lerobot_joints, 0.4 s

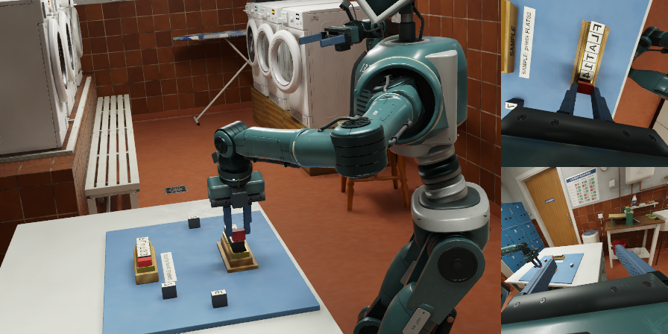R joints 7 44 69 133 -67 89 -6, 294 -355 407, 78 61 -9, 62 -79 0, 110. L joints 72 83 -77 119 -87 75 -32, 380 332 100, 9 -21 -97, -92 -40 0, 27. Torso joints 411. Base. Camera 21 1641 617, 23 -93 -27, -97 -22 -8
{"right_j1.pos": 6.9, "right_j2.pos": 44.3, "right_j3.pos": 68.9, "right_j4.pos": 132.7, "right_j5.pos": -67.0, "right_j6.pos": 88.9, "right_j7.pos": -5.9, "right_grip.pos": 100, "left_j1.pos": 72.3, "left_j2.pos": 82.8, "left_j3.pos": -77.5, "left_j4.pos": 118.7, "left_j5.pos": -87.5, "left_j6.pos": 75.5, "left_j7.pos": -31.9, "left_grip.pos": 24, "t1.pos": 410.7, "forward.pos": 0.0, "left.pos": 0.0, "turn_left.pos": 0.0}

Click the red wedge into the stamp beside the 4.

{"right_j1.pos": 6.9, "right_j2.pos": 44.3, "right_j3.pos": 68.9, "right_j4.pos": 132.7, "right_j5.pos": -67.0, "right_j6.pos": 88.9, "right_j7.pos": -5.9, "right_grip.pos": 100, "left_j1.pos": 72.1, "left_j2.pos": 82.7, "left_j3.pos": -77.6, "left_j4.pos": 118.7, "left_j5.pos": -87.7, "left_j6.pos": 75.2, "left_j7.pos": -31.9, "left_grip.pos": 1, "t1.pos": 410.7, "forward.pos": -0.1, "left.pos": 0.1, "turn_left.pos": 0.0}
